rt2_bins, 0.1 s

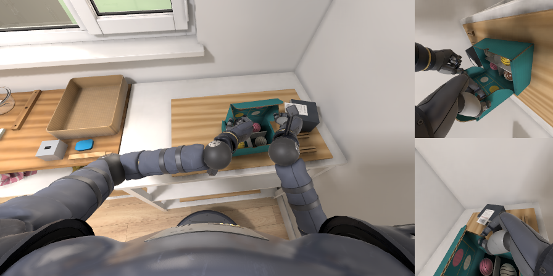R 494 -263 171, 85 20 -48, 19 -98 -8, 0, tips 16 42 123, 16 54 125, 7 45 62, -10 43 56, -22 42 51. L 474 -100 167, 95 13 -29, -4 96 28, 0, tips 18 -39 124, 18 -52 125, 6 -45 62, -10 -43 56, -22 -42 51. Base. Camera 118 -1 638, 51 0 -86, -1 -100 0

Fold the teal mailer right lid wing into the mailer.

0 128 128 128 128 128 128 255 128 128 128 128 128 128 128 128 128 128 128 128 128 128 128 128 128 128 128 128 128 255 128 128 128 128 128 128 128 128 128 128 128 128 128 128 128 128 128 128
